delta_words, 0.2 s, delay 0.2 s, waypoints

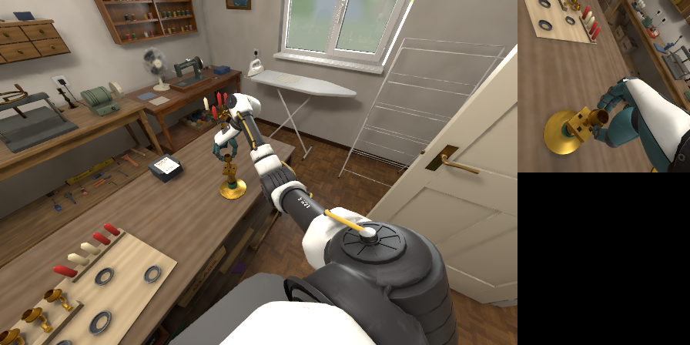R -133 479 556, 0 100 0, -97 0 -26, 30, tips 14 24 124, 24 69 125, 6 70 126, -10 41 65, -22 39 59. Base. Head -37 46. Camera 696, 0 72 69, 100 0 0

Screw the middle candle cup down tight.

R left 1 near 1 ccw 15 close 1t500500500i500499500m500500500r500499501l500501499 B500500500 E500500
